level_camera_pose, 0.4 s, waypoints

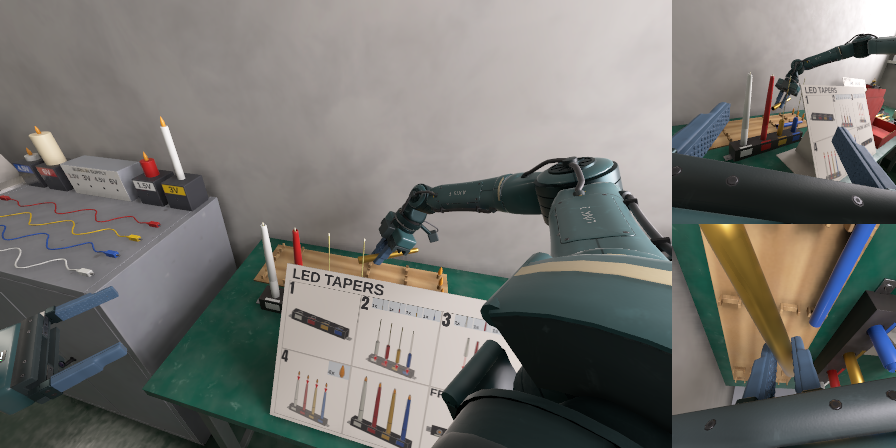R 114 505 578, -46 89 3, 12 9 -99, 17. L -336 353 260, 80 -7 59, 59 5 -80, 110. Base. Head -39 34. Camera 613, 0 56 83, 100 0 0
R528626395454589503512509401017 L416588315580493559559505420110 B500500500 E500500

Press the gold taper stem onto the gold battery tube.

R524617390465594497552516416000
